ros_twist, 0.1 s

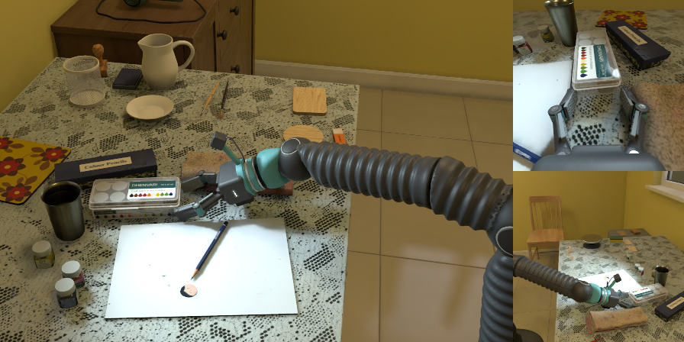R 666 -163 15, 90 15 -42, 16 -99 0, 71. Camera 392 654 732, 13 -79 -60, -99 -17 1

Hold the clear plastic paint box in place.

twist: {linear: {x: 0.000, y: 0.000, z: 0.000}, angular: {x: 0.00, y: 0.00, z: 0.00}}
gripper: {position: 0.071}
